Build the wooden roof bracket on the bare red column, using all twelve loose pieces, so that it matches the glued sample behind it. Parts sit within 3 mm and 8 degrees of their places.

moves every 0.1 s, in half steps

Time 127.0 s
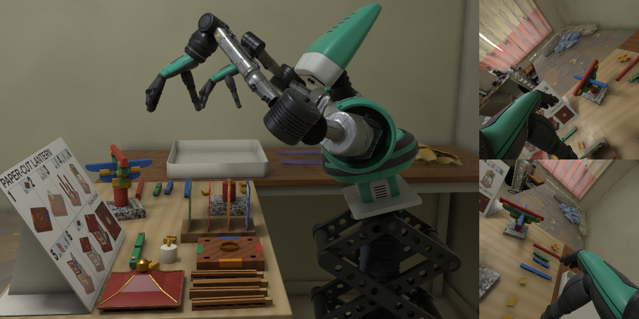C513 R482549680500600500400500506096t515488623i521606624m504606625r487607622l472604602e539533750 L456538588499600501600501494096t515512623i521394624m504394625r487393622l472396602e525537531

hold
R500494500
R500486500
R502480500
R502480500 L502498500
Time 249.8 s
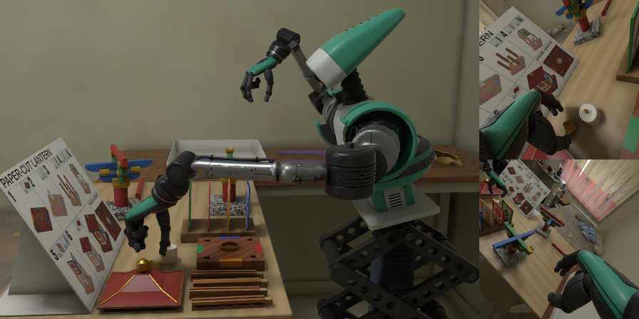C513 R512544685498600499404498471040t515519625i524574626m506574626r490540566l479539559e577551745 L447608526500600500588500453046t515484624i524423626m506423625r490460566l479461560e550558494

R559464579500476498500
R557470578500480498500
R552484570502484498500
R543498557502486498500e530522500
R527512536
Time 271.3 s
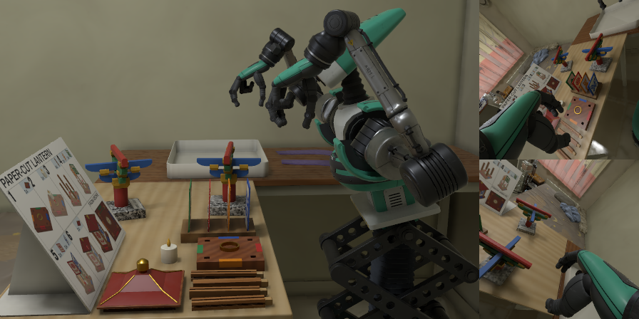C513 R504546673501600499400501507060t515509624i524584625m506584625r490540566l478539560e556542739 L525538525500600500586501449040t515481625i524426625m506426625r490460566l479461560e587559488

hold
hold
hold
hold
hold
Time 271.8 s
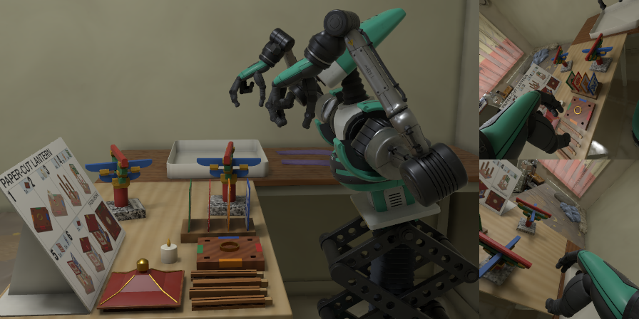C513 R504546673501600499400501508060t515509624i524584625m506584625r490540566l478539560e556542739 L525538525500600500586501449040t515481625i524426625m506426625r490460566l479461560e587559488

hold
hold
hold
hold
hold
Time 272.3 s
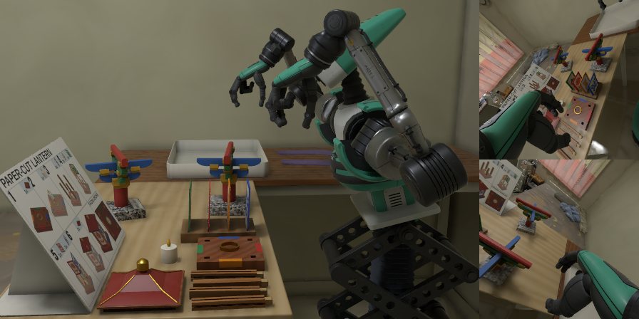C513 R504546673501600499400501508060t515509624i524584625m506584625r490540566l478539560e556542739 L525538525500600500586501449040t515481625i524426625m506426625r490460566l479461560e587559488

done
